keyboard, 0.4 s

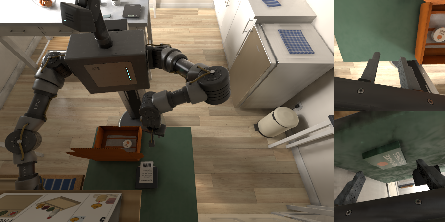R -428 942 -80, 72 69 -2, 3 -1 100, 98. L -59 772 254, 0 100 0, -97 0 26, 35. Base. Camera 994, 0 89 46, 100 0 0

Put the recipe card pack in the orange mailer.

R> d2 s2
